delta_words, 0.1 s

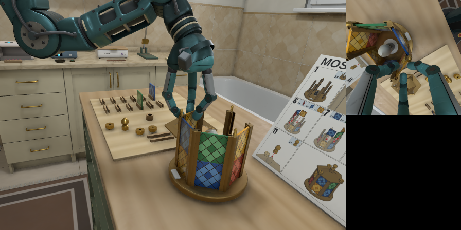R 48 187 468, 6 100 -5, -75 7 65, 22, tips 0 -19 152, 17 10 152, -17 10 152. Base. Camera 324, 3 39 92, 100 -7 0

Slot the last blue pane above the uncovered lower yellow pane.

R left 2 up 35 away 8 ccw 1 close 1t500500500i500500500m500500500 B500500500
